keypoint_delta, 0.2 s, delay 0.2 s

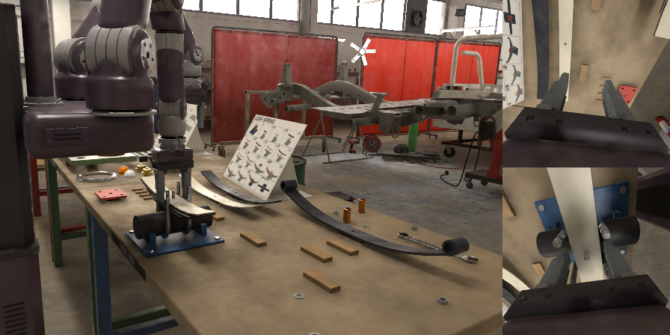R -195 306 1101, 1 100 -1, -85 0 -52, 58. L -196 160 1447, 0 100 -1, -86 -1 -52, 58. Base. Camera 425, 0 20 98, 100 -2 0

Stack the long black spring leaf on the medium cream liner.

R505463501501500499501500499 L518508509500501500500501500 B500500500
